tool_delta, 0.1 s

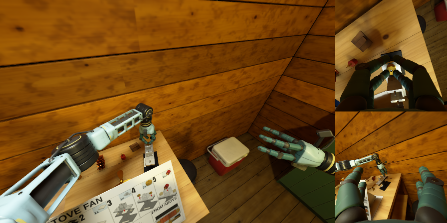R 352 343 277, -76 7 65, 62 37 69, 112, tips 19 -66 131, 19 66 131, -19 66 131, -19 -66 131. L -116 583 460, 0 100 0, 100 0 -5, 6, tips 19 11 132, 19 -11 131, -19 -11 132, -19 12 132. Base. Camera 713, 0 62 78, 100 0 0

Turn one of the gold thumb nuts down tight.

R500501501 L501501499500501500501t500500500i500500500m500501501r500499501 B500500500
